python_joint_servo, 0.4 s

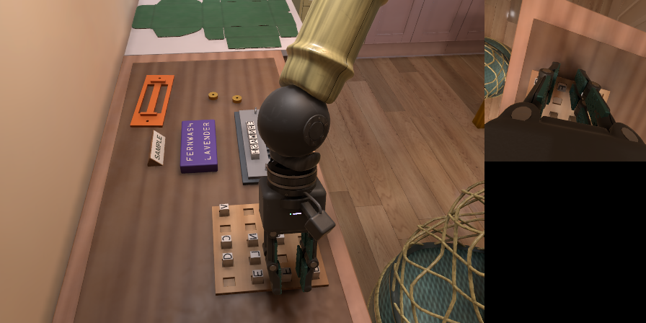R joints 132 -15 41 96 -5 -30 117, 604 317 55, -9 33 -94, 97 25 -1, 30. Torso joints 527. Camera 630 606 555, 11 -71 -70, -99 -16 1
arm.servo_j([2.306, -0.267, 0.720, 1.680, -0.083, -0.520, 2.041])
arm.gripper.move(0.030)
torso.move(0.527)

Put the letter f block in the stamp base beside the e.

arm.servo_j([2.298, -0.264, 0.720, 1.681, -0.082, -0.511, 2.035])
arm.gripper.move(0.010)
